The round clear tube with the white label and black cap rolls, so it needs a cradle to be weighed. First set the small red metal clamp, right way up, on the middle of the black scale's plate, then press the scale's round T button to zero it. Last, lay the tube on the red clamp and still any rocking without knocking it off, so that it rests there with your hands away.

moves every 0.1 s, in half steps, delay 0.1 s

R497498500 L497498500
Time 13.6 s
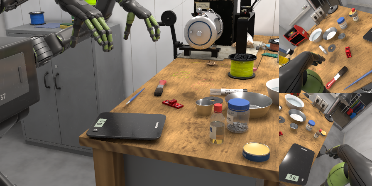C520 R466552496500600500592500460096t515488623i521606624m504606625r487607622l472604602e401526444 L500567583499600500408499540096t515512623i521394624m504394625r487393622l472396602e450563647

Rt507504501i500503499m500501500
Rt537527501i501509496m500509499r500504499
Rt557557487i503525486m500522495r499513495l497504497
Rt549581466i505530479m500538483r497528485l494509493
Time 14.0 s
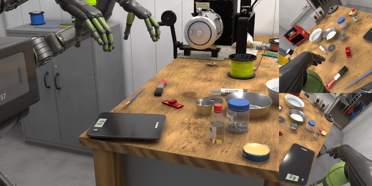C520 R466552496500600500592500460094t540503625i522611622m504613625r487609621l472605602e401526445 L500567583499600500408499540096t515512623i521394624m504394625r487393622l472396602e450563647

Rt509586453i504527478m500535479r496530480l490516486
Rt485559465r496520484l491516485
Rt479529483i501505495m501508492r498509492l495507492
Rt488509496i499500500m501500499l498502497
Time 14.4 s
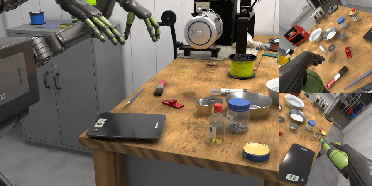C520 R466552496500600500592500460034t565597578i526639602m504651604r483641601l462619590e401526445 L500567583499600500408499540096t515512623i521394624m504394625r487393622l472396602e450563647

Rt496494505i493477517m500474518r500489509l499499501
Rt493479512i490443526m499427519r502446521l502477512
Rt483465511i494423518m501402484r506409497l510438506
Rt471457500i498440505m502426454r507417457l515426476
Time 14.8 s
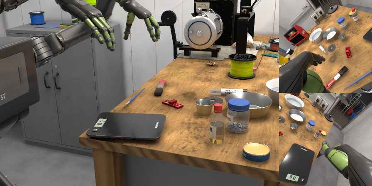C520 R466552496500600500592500460000t553587587i517598626m503597625r484605619l463603601e401526445 L500567583499600500408499540096t515512623i521394624m504394625r487393622l472396602e450563647

Rt472464493m503468458r504456449l511451456
Rt483478493m501494482
Rt493492497i500496499m500498493l503499486
Rt496496498i501495499r500500496l501500496
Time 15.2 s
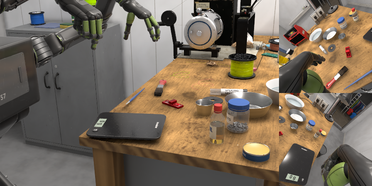C520 R466552496500600500592500460000t524547582i517553626m506544578r490540569l477539562e401526445 L500567583499600500408499540096t515512623i521394624m504394625r487393622l472396602e450563647

Rm500500497
Li501500500r500511501l500502501
Li502500500m501500500r500542494l502524507
Ri500499500 Li502500500m502500500r502563467l506554496
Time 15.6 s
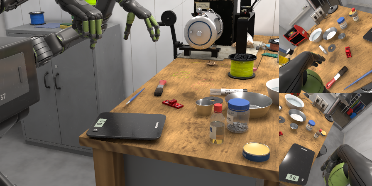C520 R466552496500600500592500460000t521544580i517549625m506544574r490540566l478539560e401526445 L500567583499600500408499540096t515512623i522395624m504394625r487401622l472398604e450563647

Lr503549448l507560468
Lr502522458l505537455
Ll501510466
Ll500500486
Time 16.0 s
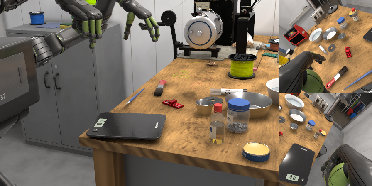C520 R466552496500600500592500460000t521544580i518547624m506544574r490540566l478539560e401526445 L500567583499600500408499540096t515512623i523394624m506394625r490461572l479462570e450563647

Lt500499500i501501500m500501500r500499495l500499494
L501504489500494500500t500488501i500515501m500512500
L510518474500482500500i500515501
L522532457500468500500t500486501i500513500m500512500
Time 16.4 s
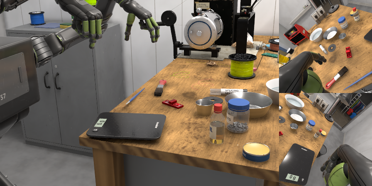C520 R466552496500600500592500460000t521544580i518547624m506544574r490540566l478539560e401526445 L501569582499600500407499537087t515505624i523404626m506401625r490460567l478461560e450563647

L535544441499456498500t500488500i500511500m500512500
L542550431500450497500t500487500i500512500m500512500
L545550428502448499500t500488500i500505500m500512500
L545550431500448500500t500496500i500505500m500505500
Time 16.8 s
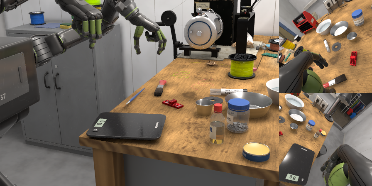C520 R466552496500600500592500460000t521544580i518547624m506544574r490540566l478539560e401526444 L509579569499600500400499505056t515489624i523420625m506416625r490460566l478461560e458561638

L543552432499448498500t500497500m500505500e552490418
L542556434499448498500t500498500i500502500m500502500e547490411
L541558436500448497500t501484498i500508499m500509498r500500498l501500498
R496498498 L538558444500452497500t500493499i500504499m500504499r500500499l500500499
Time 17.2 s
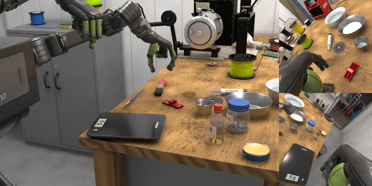C520 R466552496500600500592500460000t521544580i518547624m506544574r490540566l478539560e401526445 L519592555499600500406499466047t515484624i523422625m506422625r490460566l478461560e470558620

L531558452499456498500t500502500i500499500m501499500e528504416
L522552467499462498500t499508501r500500501l500500501e517500435
L512540480499472498500m500497501e511504456
L505528491500482500500e507510474
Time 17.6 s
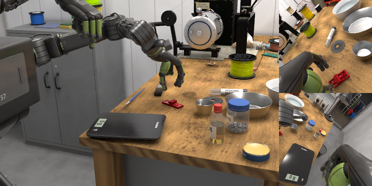C520 R466552495500600500592500460000t521544580i518547624m506544574r490540566l478539560e401526445 L525604546500600500421500439044t515482624i523424625m507423625r490460566l478461559e476559603

L500514497500490500500
L500506500
hold
L497498500
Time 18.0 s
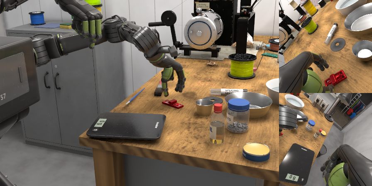C520 R466552496500600500592500460000t521544580i518547624m506544574r490540566l478539560e401526445 L526608545500600500425500433045t515483624i523423625m506423625r490460566l478461560e477561599

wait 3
L497496500
L496494498
L494494499
hold
hold
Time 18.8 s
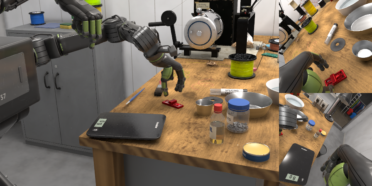C520 R466552496500600500592500460000t521544580i518547624m506544574r490540566l478539560e401526445 L526607545500600500425500434045t515483624i523423625m506423625r490460566l478461560e477561599

L499500498
L498514501
L497530505t500494500i500505500m500505500
L497536505
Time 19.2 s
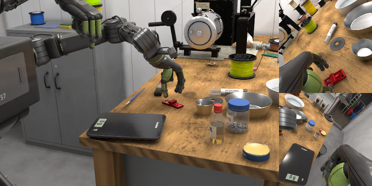C520 R466552496500600500592500460000t521544580i518547624m506544574r490540566l478539560e401526445 L526610545500600500425500434045t515483624i523423625m506423625r490460566l478461560e477561599

L497534500t500494500i500505500m500505500
L498526497t500495500i500504500m500505500
L499516498t500496500i500504500m500505500
L497506500t500496500i500504500m500505500
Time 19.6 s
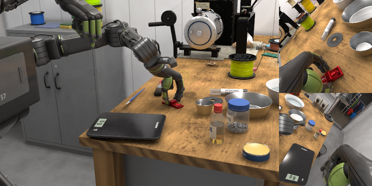C520 R466552496500600500592500460000t521544580i518547624m506544574r490540566l478539560e401526445 L526617545500600500425500434031t515476625i523430625m506430625r490460566l478461560e478565600

Lt500495500i500504500m500505500
Lt500499500i501500500m500501500
Lt500494498i500502499m500503498r500500499l500500499
Lt501489497i499505499m500505498r500500497l501500497
Lt501485496i499507498m500507497
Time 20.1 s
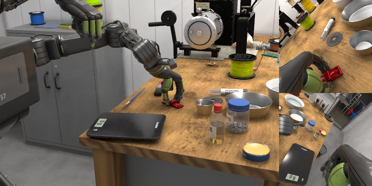C520 R466552496500600500592500460000t521544580i518547624m506544574r490540566l478539560e401526445 L526617546500600500425500434027t515474624i524432625m506433625r490460566l478461559e478566600

Lr500500497l501499497
Lm500507497r500500497
Lm500507498r500500497l500500498
Lr500500497l500500498
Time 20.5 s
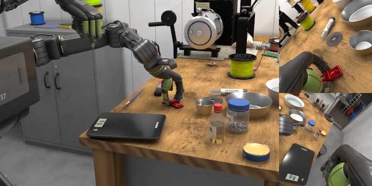C520 R466552496500600500592500460000t521544580i518547624m506544574r490540566l478539560e401526445 L526617546500600500425500434025t515473624i524433625m506433625r490460562l479460555e478566600

R498498497 L497492500
R492502483 L495472497r500499497l500499498
R488506466 L490450487500504500500
R482510443 L468442454500516500500e495460478
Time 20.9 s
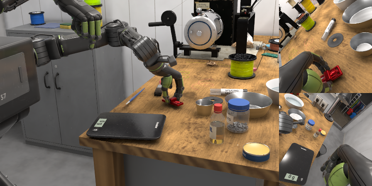C520 R465552493500600500592500460000t521544580i518547624m506544574r490540566l478539560e401527443 L525614545500600500425500434025t515473624i524433625m507433625r490460558l478460553e478565600

R478514428 L444448420502530499500r500499498l500499498e493446465
R476518422 L430462402502536499500e495460453
R477516423 L427476399500538500500e499478447
R481514431 L429488398500538500500r499498499e498486440
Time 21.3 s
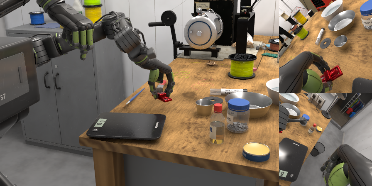C520 R461556478501600500592500460000t521544580i518547624m506544574r490540566l478539560e394532433 L513604528500600500412501452025t515473624i524433625m507433625r490459556l478459551e477556593

R483512440 L430494400500536500500
R485510453 L435502409500534500500
R489506468 L442506421498530501500
R493502482 L454512439498524501500
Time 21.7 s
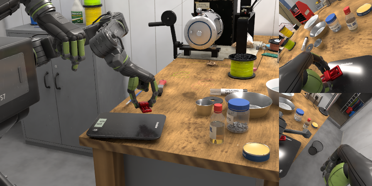C520 R458559466501600500592500460000t521544580i518547624m506544574r490540566l478539560e386538424 L499604507501600501403501477025t515473624i524433625m507433625r490457556l478458551e476554580

R497500492 L470514460500518500500
L484514480500510500500
L492510493498504501500
R498498504 L497504500497502500500
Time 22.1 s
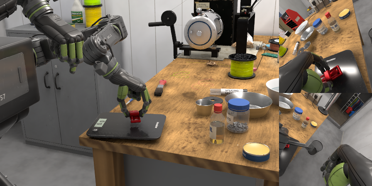C520 R458559463500600500592500460000t521544580i518547624m506544574r490540566l478539560e384539422 L493607499500600501401500488025t515473624i524433625m507433625r490457556l478458551e476556572

hold
L500498503500500500500
Lt502486497e497492500
hold
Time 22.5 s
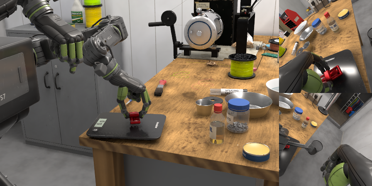C520 R457559464500600500592500460000t521544580i518547624m506544574r490540566l478539560e384539422 L493608498500600500401500489025t515473624i524433625m507433625r490457556l478458551e476556573

hold
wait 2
R498496504 L501498504
L499498506
R498496504
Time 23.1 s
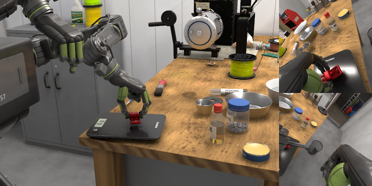C520 R457559464500600500592500460000t521544580i518547624m506544574r490540566l478539560e384539422 L493608499500600500401500489025t516473624i524433625m507433625r490457556l478458551e475555573

hold
hold
L494508505
L488516507
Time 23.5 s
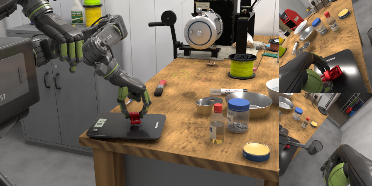C520 R457559464500600500592500460000t521544580i518547624m506544574r490540566l478539560e385539423 L493608499500600500401500489025t516473624i524433625m507433625r490457556l478458551e475555573

L489516506
L495512504t501489497i499505499m499506498
L497508502t500496499i500502499m500502499
Lt500501500i500499500m500499500
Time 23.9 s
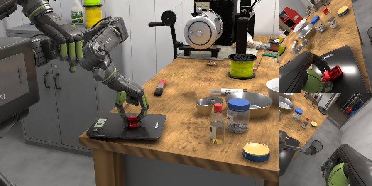C520 R457559464500600500592500460000t521544580i518547624m506544574r490540566l478539560e385539423 L491612500500600500401500489025t516473624i524433625m506433625r490457556l478458551e476557573

Lt500503500i500497500m500497500
L498498501t500505500i500495500m500495500
Lt500510500i500490500m500491500r500502504l500501504
Lt500508500i500494500r500501504l500501503
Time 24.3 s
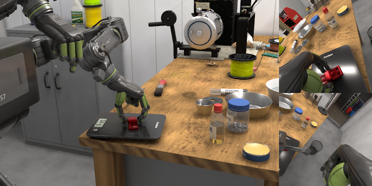C520 R457559464500600500592500460000t521544580i518547624m506544574r490540566l478539560e385539423 L491612500500600500401500489034t515478625i524428625m506429625r490457556l478458551e476557573

Lt500504500m500496500r500502507l501502506
Ll501500503
Lr500500503l500500503
Lr500500502l500500502
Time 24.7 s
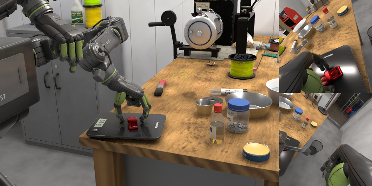C520 R457559464500600500592500460000t521544580i518547624m506544574r490540566l478539560e385539423 L491612500500600500401500489046t515484625i524423625m506423625r490460563l478460557e476557573

Lr500500502
hold
Lr500500502l501500501
hold
L500494503t500499500m500501500l501501501
L501474504t500494499i500502500m500503499r500500499
L509454511499498498500t500499500i500499501m500501500r500501500
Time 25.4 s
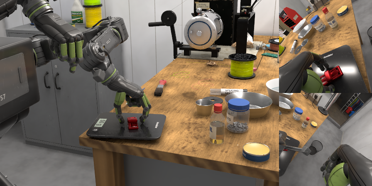C520 R457559464500600500592500460000t521544580i518547624m506544574r490540566l478539560e385539423 L491612500500600500401500489045t515483625i524423625m506423625r490460566l479461559e476557573

L537452537494484499500i500501500
L568464563489468499500
L584476576488460497500i500501500e504496556
L585484578489460496500r500499500
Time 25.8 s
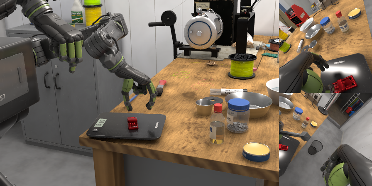C520 R457559464501600500592500460000t521544580i518547624m506544574r490540566l478539560e385539422 L500603506501600496403500477043t515482624i524424625m506424625r490460566l479461560e476555580

L585490578489460496500
R498502504 L584494576488460494500
R500516516 L584496576489460493500e501508533
R502536529 L584496576491460492500e500506526
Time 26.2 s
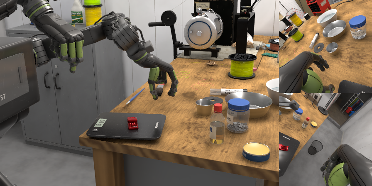C520 R457559464500600500592500460000t521544580i518547624m506544574r490540566l478539560e385539422 L519601523506599488414499448043t515482624i524424625m506424625r490460566l479461560e477556590

R506558546 L584498576491460492500e501508517
R508576558 L583502575493462491500
R509586562 L583504575491462489500
R507586561 L583504575491460489500
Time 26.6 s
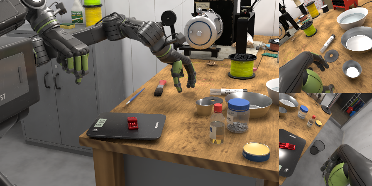C520 R459572473500600500592500460000t521544580i518547624m506544574r490540566l478539560e390541424 L538601539516598485433500426043t515482624i524424625m506424625r490460566l479461560e477558595

R508588558e547516521 L583506572494460489500
R507590553 L581508569496460488500
R504586543 L574510564496464488500
R503576533 L565514556497468490500
